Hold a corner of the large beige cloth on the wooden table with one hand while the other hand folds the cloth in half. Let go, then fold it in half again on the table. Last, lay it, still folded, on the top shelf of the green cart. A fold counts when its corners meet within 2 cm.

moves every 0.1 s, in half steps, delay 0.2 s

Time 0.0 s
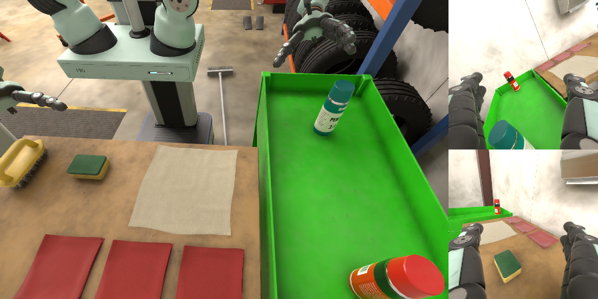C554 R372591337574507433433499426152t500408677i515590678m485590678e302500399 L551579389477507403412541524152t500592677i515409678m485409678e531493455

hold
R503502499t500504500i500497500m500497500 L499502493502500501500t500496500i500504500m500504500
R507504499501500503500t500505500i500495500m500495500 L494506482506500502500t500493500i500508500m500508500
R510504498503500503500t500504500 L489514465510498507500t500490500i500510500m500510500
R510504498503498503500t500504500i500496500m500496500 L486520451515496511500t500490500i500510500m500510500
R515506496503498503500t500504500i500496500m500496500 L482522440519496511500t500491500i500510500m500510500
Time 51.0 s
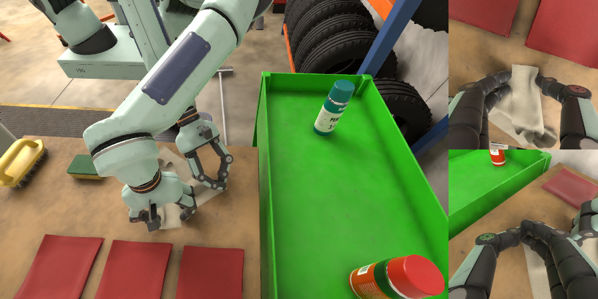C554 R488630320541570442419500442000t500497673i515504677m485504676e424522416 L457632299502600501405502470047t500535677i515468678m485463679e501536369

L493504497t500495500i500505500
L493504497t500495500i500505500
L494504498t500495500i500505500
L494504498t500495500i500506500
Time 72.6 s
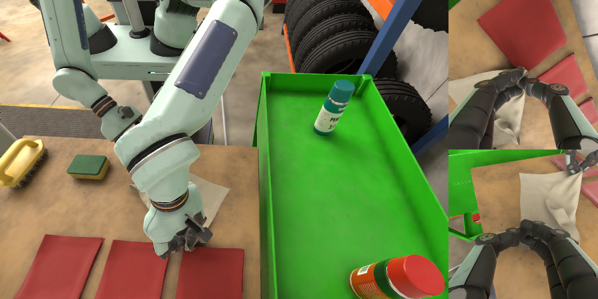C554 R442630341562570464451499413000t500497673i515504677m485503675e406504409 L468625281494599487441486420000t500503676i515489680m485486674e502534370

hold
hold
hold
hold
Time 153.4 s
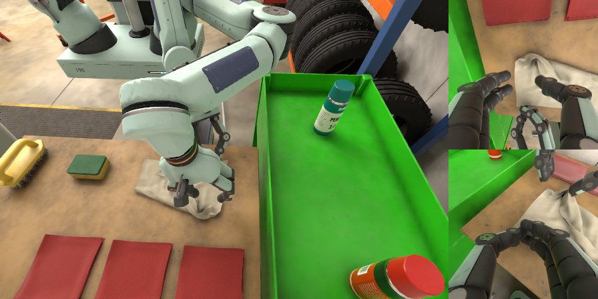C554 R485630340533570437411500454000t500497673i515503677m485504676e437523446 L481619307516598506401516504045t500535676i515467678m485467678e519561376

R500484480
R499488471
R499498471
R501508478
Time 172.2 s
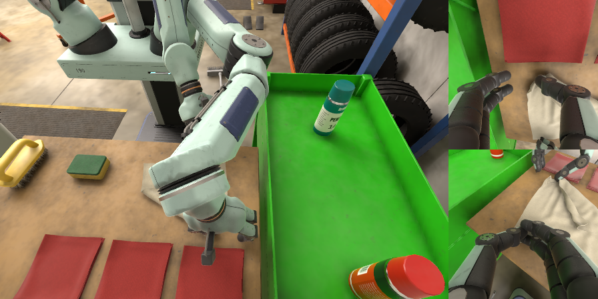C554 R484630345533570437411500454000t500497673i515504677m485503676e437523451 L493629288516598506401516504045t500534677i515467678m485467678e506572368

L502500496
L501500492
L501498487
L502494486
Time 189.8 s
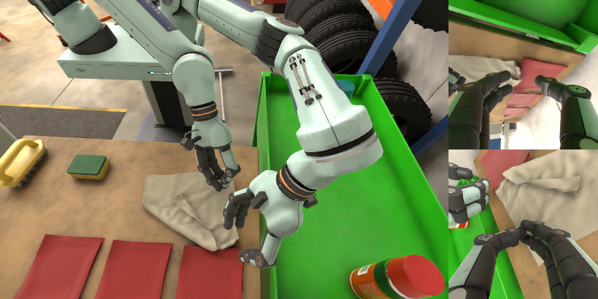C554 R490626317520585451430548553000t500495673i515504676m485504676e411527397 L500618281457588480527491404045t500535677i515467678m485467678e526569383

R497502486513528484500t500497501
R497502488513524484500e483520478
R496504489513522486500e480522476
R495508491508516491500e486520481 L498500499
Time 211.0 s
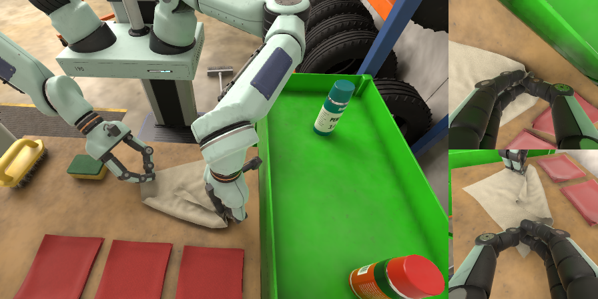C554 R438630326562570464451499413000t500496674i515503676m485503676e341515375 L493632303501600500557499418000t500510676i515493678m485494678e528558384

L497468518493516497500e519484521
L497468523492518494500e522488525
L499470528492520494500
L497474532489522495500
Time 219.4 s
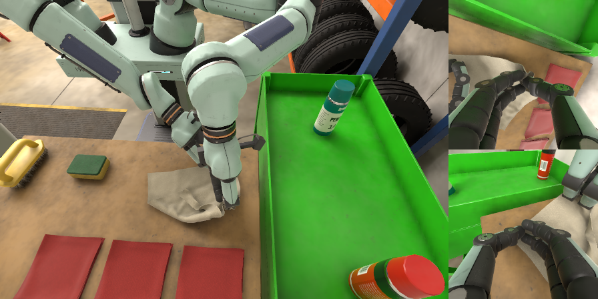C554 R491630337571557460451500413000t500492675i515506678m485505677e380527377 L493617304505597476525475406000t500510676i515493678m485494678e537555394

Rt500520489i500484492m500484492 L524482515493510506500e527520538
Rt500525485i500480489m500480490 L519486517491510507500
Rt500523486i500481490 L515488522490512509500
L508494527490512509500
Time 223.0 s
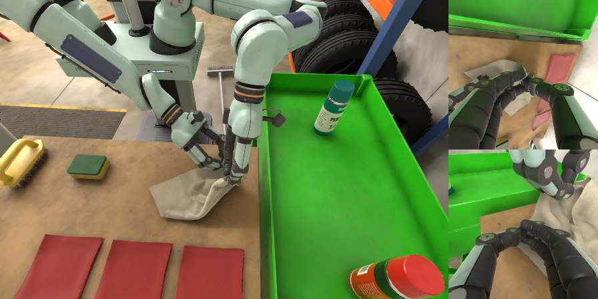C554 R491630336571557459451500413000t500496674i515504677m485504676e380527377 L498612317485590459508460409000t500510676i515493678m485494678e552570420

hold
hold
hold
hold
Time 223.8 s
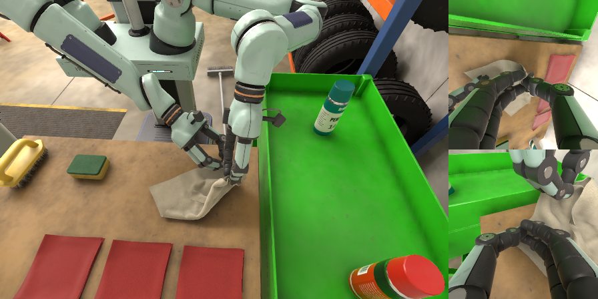C554 R491630336571557459451500413000t500496674i515504677m485504676e380527377 L498612317485590459508460409000t500510676i515493678m485494678e552570420

L501516507496502500500
L502522510494504499500
L504524511492504499500
L504522511493502501500e502540525
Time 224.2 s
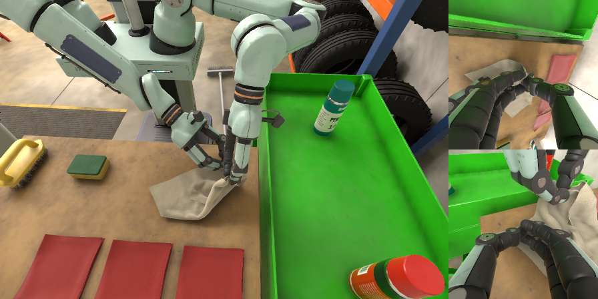C554 R491630336571557459451500413000t500496674i515504677m485504676e380527377 L498615318485589457507457410000t500510676i515493678m485494678e552573422

L503518508495502502500e500536520
L502512505496502500500i500521489
L499506502
hold
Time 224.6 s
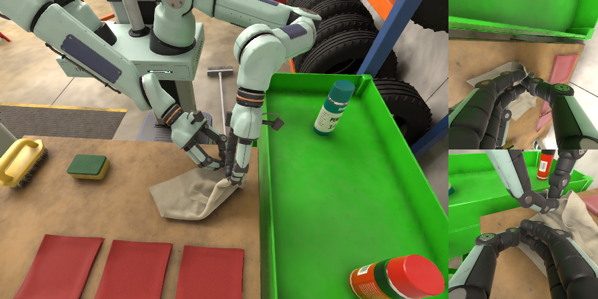C554 R491630336571557459451500413000t500496674i515504677m485504676e380527377 L499619320484587453506453412000t500510676i515493678m485494678e552580427

hold
hold
hold
hold
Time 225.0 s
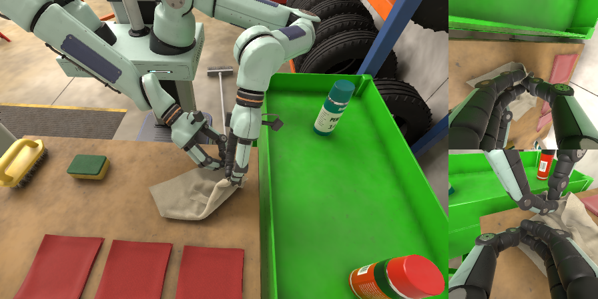C554 R491630336571557459451500413000t500496674i515504677m485504676e380527377 L499619320484586452505453412000t500510676i515493678m485494678e552581428

hold
hold
hold
hold
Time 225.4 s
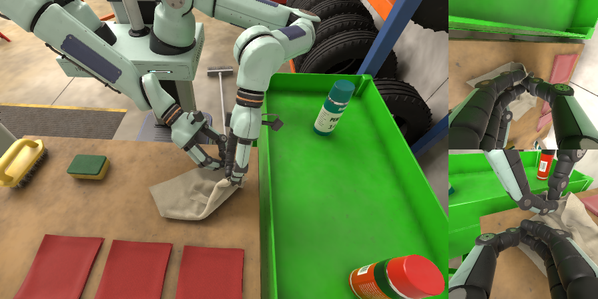C554 R491630336571557459451500413000t500496674i515504677m485504676e380527377 L499619320484586452505453412000t500510676i515493678m485494678e552581428

hold
hold
hold
hold
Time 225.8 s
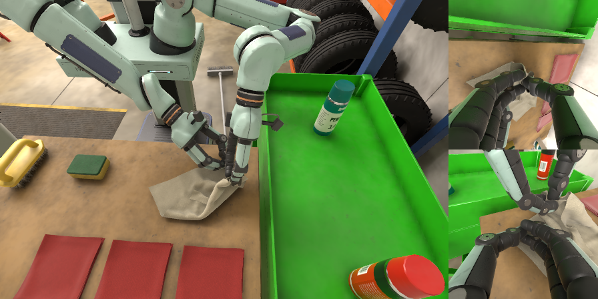C554 R491630336571557459451500413000t500496674i515504677m485504676e380527377 L499619320484586452505453412000t500510676i515493678m485494678e552581428

hold
hold
hold
hold
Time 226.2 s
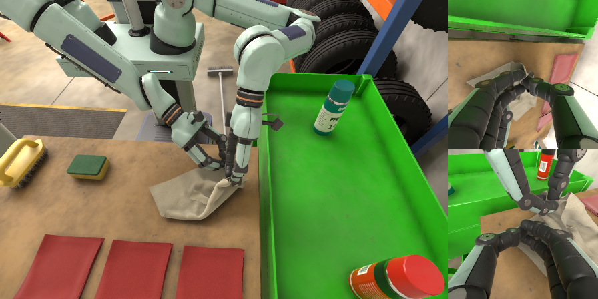C554 R491630336571557459451500413000t500496674i515504677m485504676e380527377 L499619320484586452505453412000t500510676i515493678m485494678e552581428

hold
hold
hold
hold
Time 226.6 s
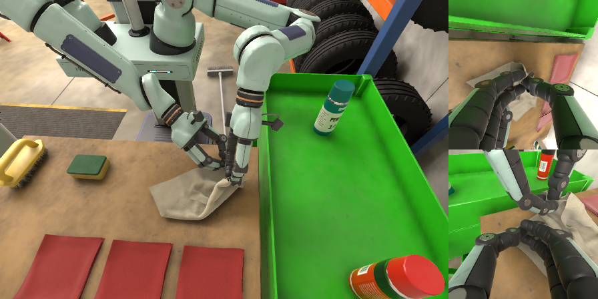C554 R491630336571557459451500413000t500496674i515504677m485504676e380527377 L499619320484586452505453412000t500510676i515493678m485494678e552581428

hold
hold
hold
hold
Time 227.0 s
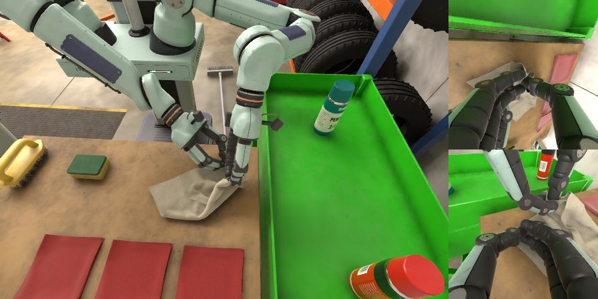C554 R491630336571557459451500413000t500496674i515504677m485504676e380527377 L499619320484586452505453412000t500510676i515493678m485494678e552581428

hold
hold
hold
hold
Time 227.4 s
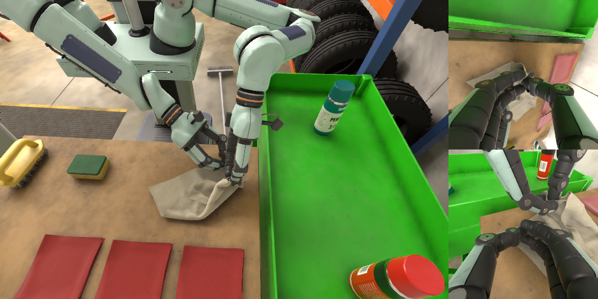C554 R491630336571557459451500413000t500496674i515504677m485504676e380527377 L499619320484586452505453412000t500510676i515493678m485494678e552581428

hold
hold
hold
hold
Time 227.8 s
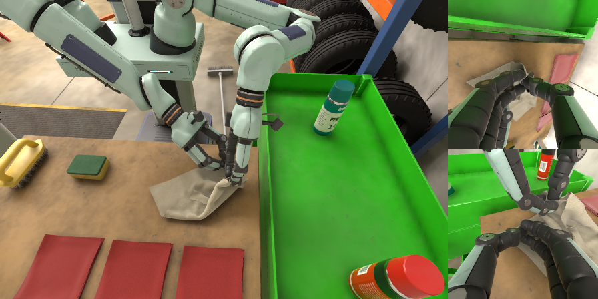C554 R491630336571557459451500413000t500496674i515504677m485504676e380527377 L499619320484586452505453412000t500510676i515493678m485494678e552581428

hold
hold
hold
hold
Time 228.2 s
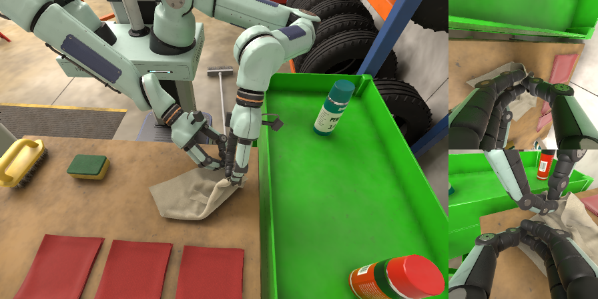C554 R491630336571557459451500413000t500496674i515504677m485504676e380527377 L499619320484586452505453412000t500510676i515493678m485494678e552581428

hold
hold
hold
hold
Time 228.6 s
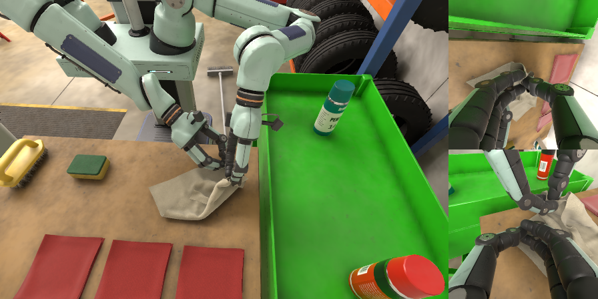C554 R491630336571557459451500413000t500496674i515504677m485504676e380527377 L499619320484586452505453412000t500510676i515493678m485494678e552581428

hold
hold
hold
hold
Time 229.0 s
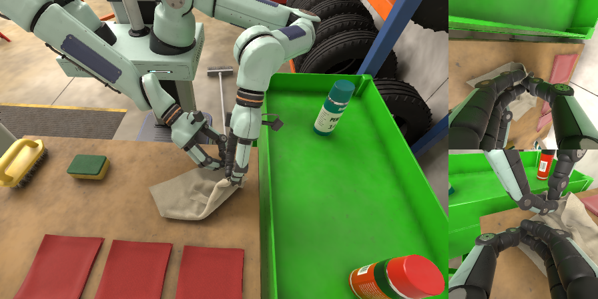C554 R491630336571557459451500413000t500496674i515504677m485504676e380527377 L499619320484586452505453412000t500510676i515493678m485494678e552581428

hold
hold
hold
hold
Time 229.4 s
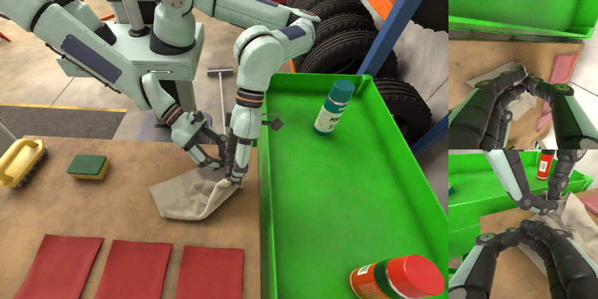C554 R491630336571557459451500413000t500496674i515504677m485504676e380527377 L499619320484586452505453412000t500510676i515493678m485494678e552581428

hold
hold
R497504503
R491500501
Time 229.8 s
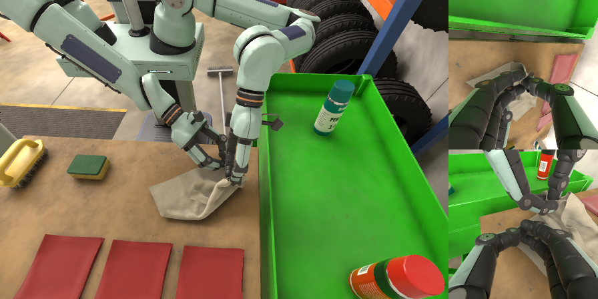C554 R491630336571557459451500413000t500496674i515504677m485504676e380527377 L499619320484586452505453412000t500510676i515493678m485494678e552581428

R482492497
R473486493
R462484486
R451490481
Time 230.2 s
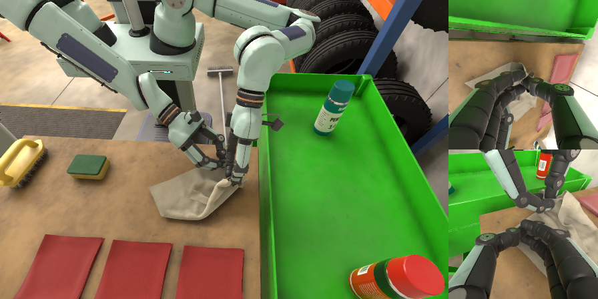C554 R489630336571557460451500413000t500496674i515504677m485503676e379526377 L499619320484586452505453412000t500510676i515493678m485494678e552581428

R453500482 L500500500
R464506487t500517491i500486493m500486493
R481514494t500511493i500490495m500490495
R493516497t500506496i500494497m500495497
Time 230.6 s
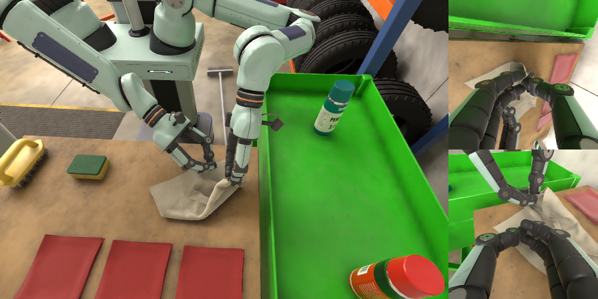C554 R481627333571557460451500413000t500496674i515504676m485503676e370524375 L499619320484586452505453412000t500510676i515493678m485494678e552581428

R498514499t500502498i500498499m500498499 L498500504
R500510500t500505498i500496499m500497499 L498500506
Rt500515492i500488494m500489495 L497502512501502498500
Rt500523486i500482490m500483491 L496504515501504498500
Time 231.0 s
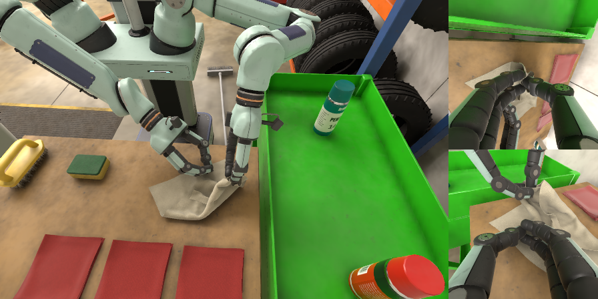C554 R478630332571557460451500413000t500494674i515504677m485504676e367527373 L498619320484586452505453412000t500510676i515493678m485494678e553581428

Ri500482490m500483491 L495504522499504497500
L494506524e502510516
Rt500522488i500482491m500483492 L493508521501502498500
L494514519503502497500
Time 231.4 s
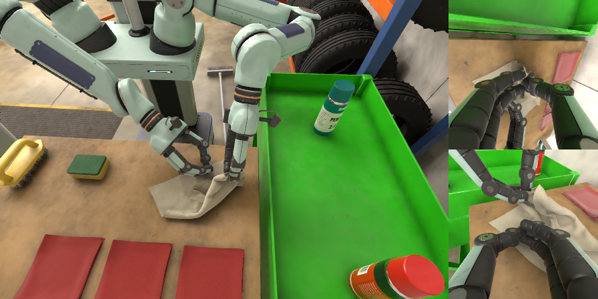C554 R478630331571557459451500413000t500496673i515503676m485503675e367527373 L498620324484587452503452412000t500510676i515493678m485494678e553581430

L494516519503502497500
L495518517503502497500
Rm500482491 L496518514503502497500
L496518509502502494500e498508499
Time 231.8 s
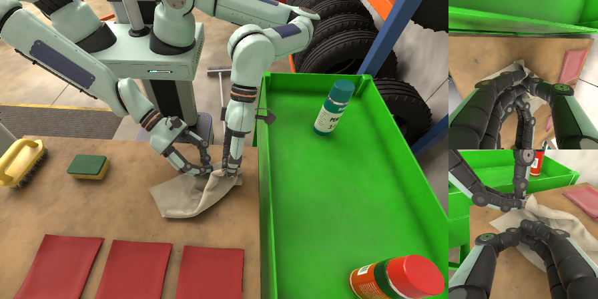C554 R478630332571557459451500413000t500497674i515503676m485503676e367527373 L496623329485588454501454411000t500510676i515493678m485494678e554582433

L498518504
L499518497503500497500
L502516496504500495500
L501514494
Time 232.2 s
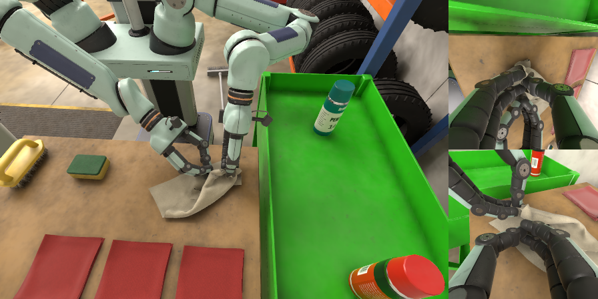C554 R478630332571557459451500413000t500497674i515503676m485503676e367527373 L496626330487588455499455411000t500510676i515493678m485494678e553583433

L502512496502500496500
L501508498
hold
hold
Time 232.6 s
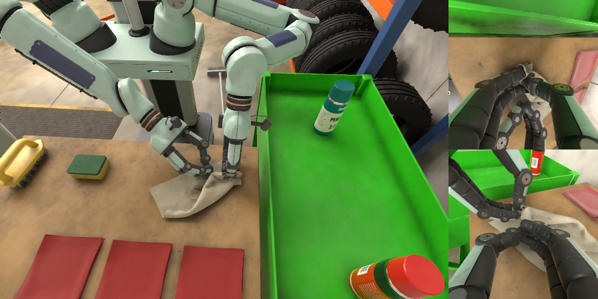C554 R478630332571557459451500413000t500497674i515503676m485503676e367527373 L496629329489590457498457410000t500510676i515493678m485494678e553583431

hold
hold
hold
hold
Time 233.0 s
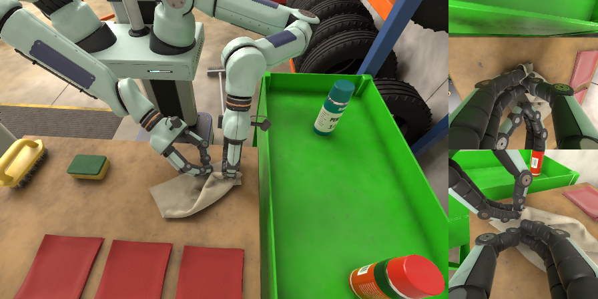C554 R478630332571557459451500413000t500497674i515503676m485503676e367527373 L496630329490590457497457410000t500510676i515493678m485494678e553583431

hold
hold
hold
hold
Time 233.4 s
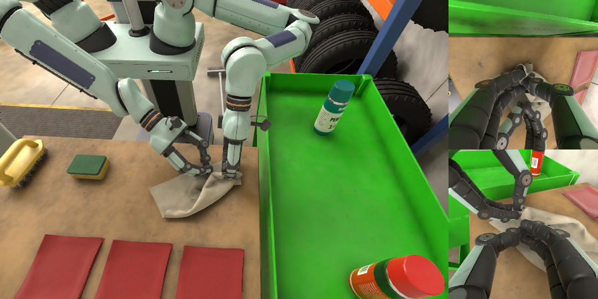C554 R478630332571557459451500413000t500497674i515503676m485503676e367527373 L496630329490590457497457410000t500510676i515493678m485494678e553583431

hold
L501502498
L501504498
L500506500
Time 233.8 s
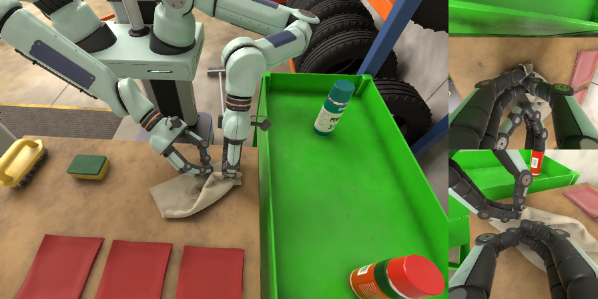C554 R478630332571557459451500413000t500497674i515503676m485503676e367527373 L496630329490590457497457410000t500510676i515493678m485494678e553583431

R498506504 L500506500
R492500508 L500506500
R485494511 L500506500
R474486504
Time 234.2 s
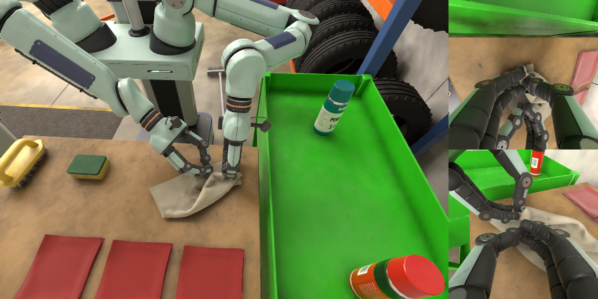C554 R478630332571557459451500413000t500497674i515503676m485503676e367527373 L496631329490590457497457410000t500510676i515493678m485494678e553583431

R465480496
R454480485
R446480479
R444482474t500517491i500486493m500486494
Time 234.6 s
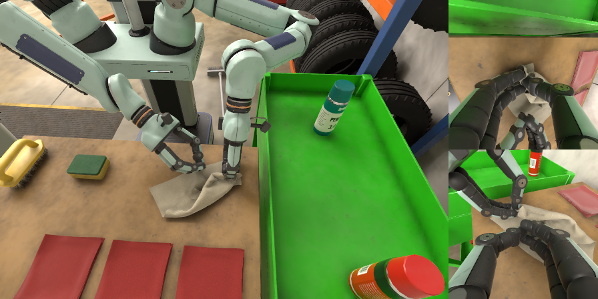C554 R472627332571557459451500413000t500497674i515503677m485503676e363524373 L496631329490590457497457410000t500510676i515493678m485494678e553584431

R447484475t500511494i500490495m500491496
R460488481t500505497i500495498m500496498
R473492486t500500499i500499500m500499500
R488496493t500496501i500503501m500503501
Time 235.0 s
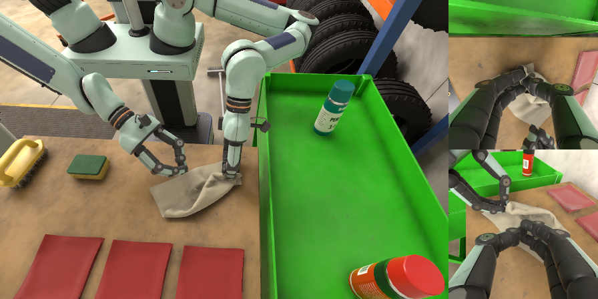C554 R462624328571557460450500413000t500496674i515504677m485503677e351522373 L496631329490590457497457410000t500510676i515493678m485494678e553584431

hold
hold
hold
R507502494
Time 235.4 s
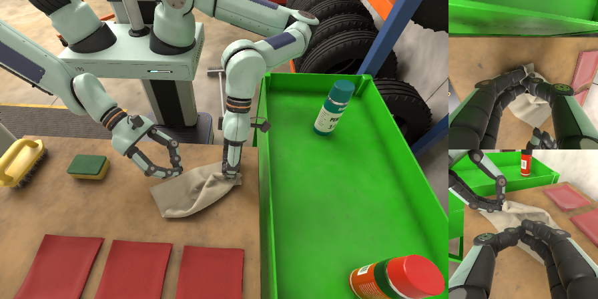C554 R458623326571557460451500413000t500493675i515505677m485505677e347521373 L496631329490590457497457410000t500510676i515493678m485494678e553584431

R514504488t500499500
R526506481
R535508474
R539510471t500504498i500496498m500497498
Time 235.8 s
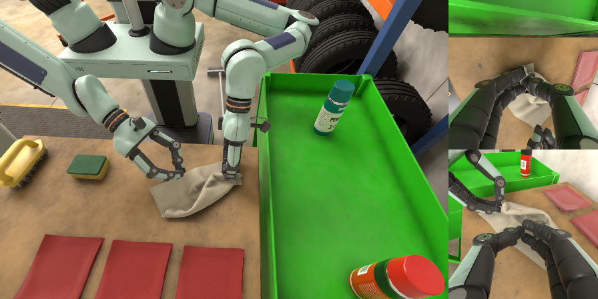C554 R460623324571557460451500413000t500492675i515507678m485506677e348522372 L496631329490590457497457410000t500510676i515493678m485494678e553584431

R537512475t500515493i500488495m500489495
R530514480t500518491i500486493m500486493
R523516486t500511495i500491496m500492497
R515516489t500504498i500496498m500497499
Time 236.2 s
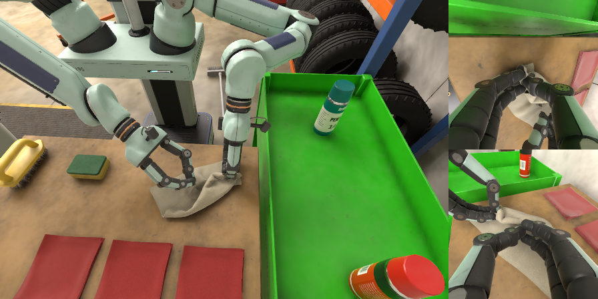C554 R468625318571558460451500413000t500495674i515504677m485505676e355526371 L496631329490590457497457410000t500510676i515493678m485494678e553584431

R511518496t500505498m500496499
R503514499t500515492i500487494m500487494
R497510503t500523486i500481490m500481490
R489504504t500522487
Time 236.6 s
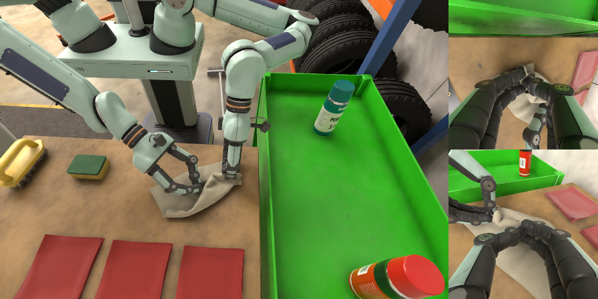C554 R471629317571558460451500413000t500494674i515505677m485505677e359531370 L496631329490590457497457410000t500510676i515493678m485494678e553584431

R486502507
R484500506
R485500504t500522488i500481491m500482491
R485500504
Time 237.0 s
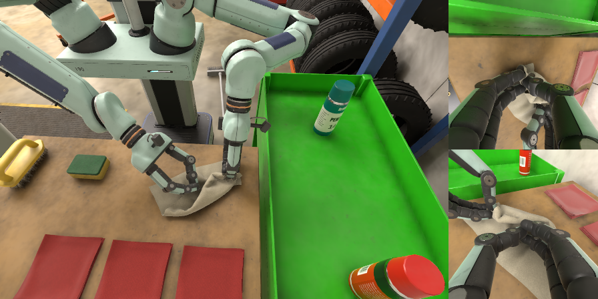C554 R469630318571557460451500413000t500496673i515504676m485504676e358531370 L496631329490590457497457410000t500510676i515493678m485494678e553584431

R484500506
R484500506i500481490m500481490
R484502506
R485502504
